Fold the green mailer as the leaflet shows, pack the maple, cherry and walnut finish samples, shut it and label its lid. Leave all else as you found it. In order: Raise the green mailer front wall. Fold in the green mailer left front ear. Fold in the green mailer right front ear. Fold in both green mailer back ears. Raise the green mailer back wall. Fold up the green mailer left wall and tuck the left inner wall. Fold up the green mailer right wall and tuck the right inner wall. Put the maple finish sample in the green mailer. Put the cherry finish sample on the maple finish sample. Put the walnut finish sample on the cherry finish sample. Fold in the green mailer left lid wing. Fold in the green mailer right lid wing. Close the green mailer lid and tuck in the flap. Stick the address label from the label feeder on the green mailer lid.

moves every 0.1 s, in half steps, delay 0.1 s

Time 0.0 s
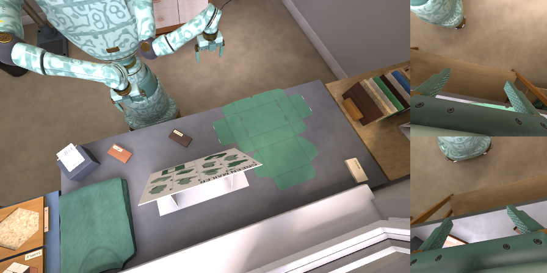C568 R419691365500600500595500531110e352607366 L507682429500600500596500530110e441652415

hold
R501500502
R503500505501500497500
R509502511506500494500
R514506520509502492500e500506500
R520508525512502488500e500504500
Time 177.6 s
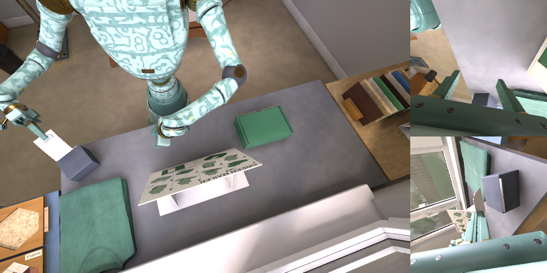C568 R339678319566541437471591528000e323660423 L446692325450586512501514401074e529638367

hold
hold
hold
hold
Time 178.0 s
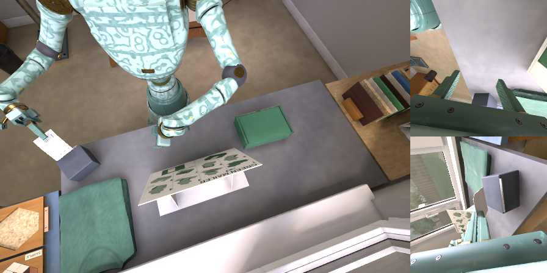C568 R339678319566541437470591528000e323660423 L446692325450586512501514401074e529638367

R498500500
hold
hold
hold
B500501501
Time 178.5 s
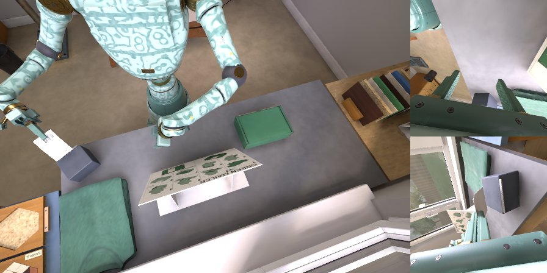C568 R339678319566541437470591528000e323660423 L446692325450586512501514401074e529638367

B499506502
B498514505
B497522508
R506496502500500500500 B495528510
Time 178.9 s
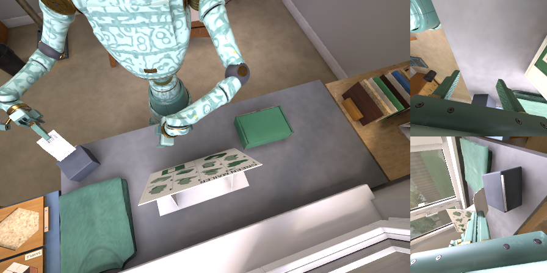C568 R342678319566541437470591528000e326660422 L450692326450586511501514401074e532638368

B494534513
R500498502 B494540515
B493545516
B492549518
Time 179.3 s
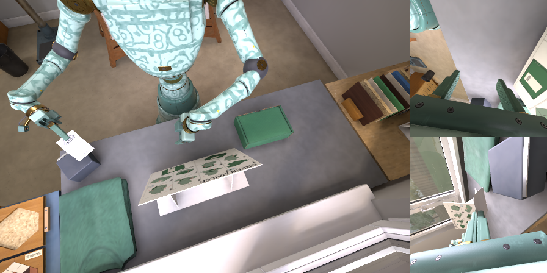C568 R365678318569541440469591526000e342660421 L472692330449586509506514401074e550638375

B491552519
B491555520
B491556521
B490556521
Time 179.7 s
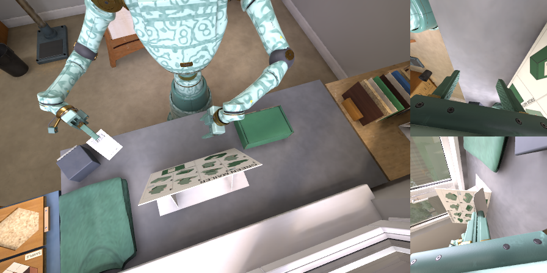C568 R396678319573541445467591525000e365660420 L502692338449586506512514402074e576638386

B490555520
B491553519
B492550519
B493546517
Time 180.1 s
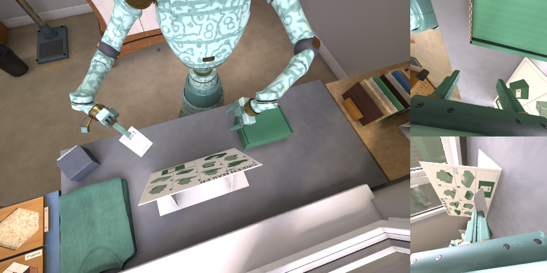C568 R424678322575541449466591523000e391660421 L529692346448586503517514402074e603638400

B493542515
B494537513
B495530511
B496523509
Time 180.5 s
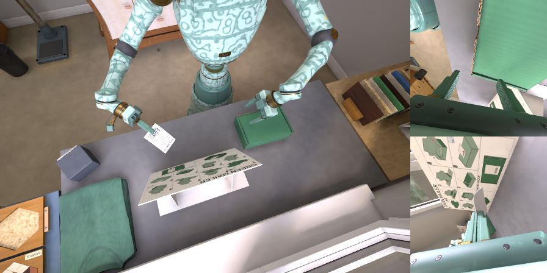C568 R451677326578541453465591521000e410660423 L554692355448586500522514403074e623638412

B498516506
B499509503
hold
hold
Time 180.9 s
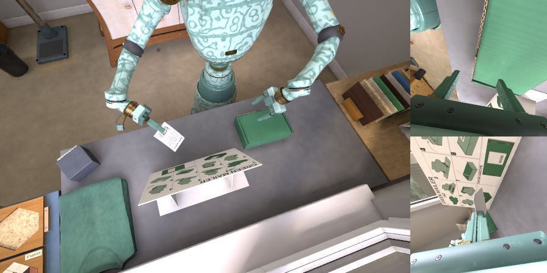C568 R458678327579541454465591520000e418660424 L562692358448586500524514404074e632638417

hold
hold
hold
R520498503505516503500 L518494496498486499460
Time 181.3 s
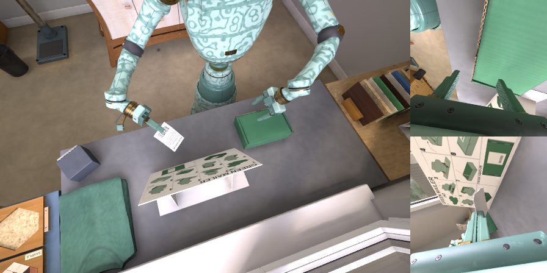C568 R458678327579541454465591520000e418660424 L561692358448586500524514404074e632638418

R542496505511532507500 L537490491497470497460
R559494511514544510500e514518541 L556488490497458495460
R569492514515550512500e531528531 L566486486495450495460
R573490513515554512500e560542514 L569484483493448496500
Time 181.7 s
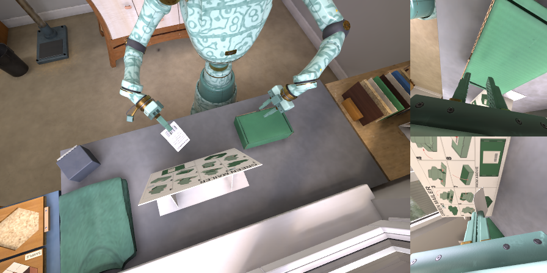C568 R468677329562550440466586537000e420662430 L571690356453587485547511413018e637637422

R574490511513554512500e592556495 L569484483495448497500
R581492513514550510500e622560482 L570484485495448495500
R591492515512544509500e644552478 L570484485495448495500
R601494518509532506500 L570484485495448495500
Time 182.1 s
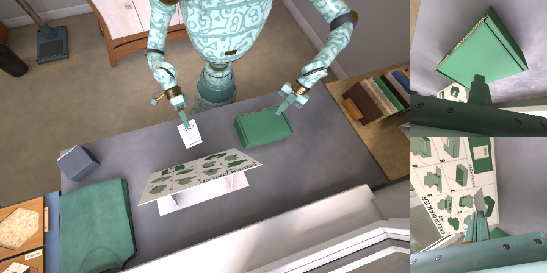C568 R486675332531561427478579557000e439674431 L586687353466587465578505438000e645634431

R608498520505518503500 L569486487495448495500
R613500519503508503500 L558486490495456495500
R613502519 L543488493497466497500
R613502519 L526494496499482498500
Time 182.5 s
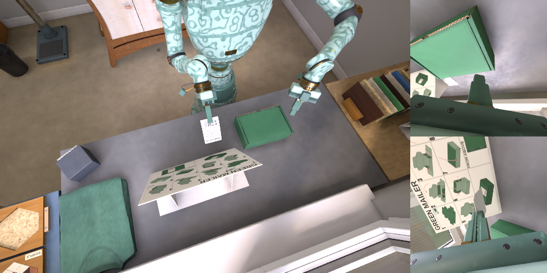C568 R510674336520564426484577562000e466679428 L600684350484587453595501470000e649631436

R615502520498500499500
R613502519494500498500e544494491
R608506520488498497500e523494483 L498500499500500500500
R603508518483498495500e511496480
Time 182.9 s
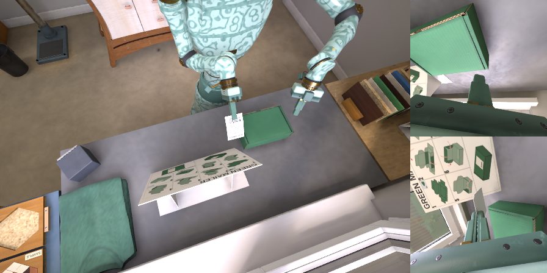C568 R536674340520561424484579559000e481678427 L602683350487587452597500474000e650631436

R601512516477500494500e511496482
R599514517473500493500e511494480
R595512516471498490500e516492479
R577510514475498492500e516492477
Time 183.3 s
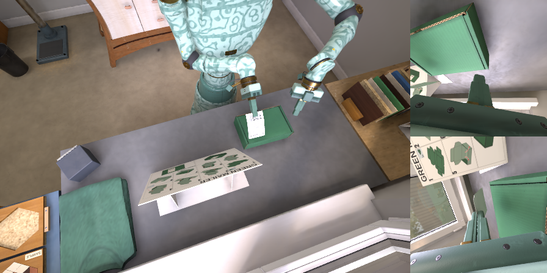C568 R558677345522545414488589544000e485677423 L602683350487587452597500475000e650631436

R557510511481498495500e511492474
R530506506490498497500e503494480 L500498500
Re498498493
hold
